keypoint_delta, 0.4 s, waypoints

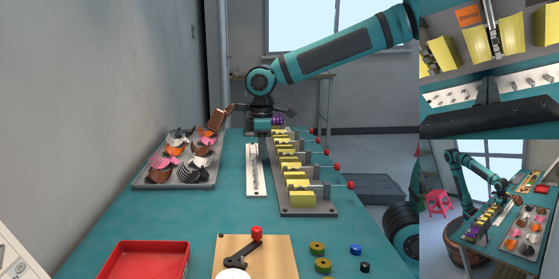R 139 339 919, 0 100 0, -13 0 -99, 1. Camera 365, -2 29 96, 100 5 0

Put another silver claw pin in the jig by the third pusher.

R565442478500499495502499503
